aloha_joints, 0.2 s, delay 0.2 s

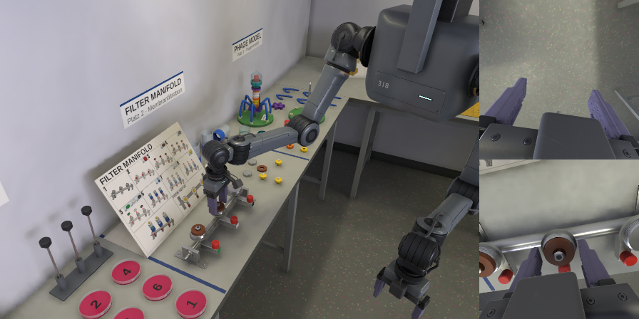R joints 26 3 5 73 3 -100 59, 576 -313 98, 0 0 -100, -93 -38 0, 57. L joints 1 1 2 100 6 -102 -8, 438 275 61, 0 0 -100, 0 -100 0, 94. Torso joints 524. Base. Camera 1116 437 904, -54 -63 -56, -76 65 0
[0.021, 0.020, 0.037, 1.750, 0.098, -1.772, -0.134, 1.00, 0.457, 0.059, 0.095, 1.278, 0.045, -1.738, 1.026, 0.60, 0.524, 0.000, 0.000, 0.000]

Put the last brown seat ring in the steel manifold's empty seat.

[0.019, 0.020, 0.037, 1.752, 0.099, -1.772, -0.134, 1.00, 0.424, 0.067, 0.100, 1.392, 0.047, -1.814, 1.018, 0.60, 0.524, 0.000, 0.000, 0.000]
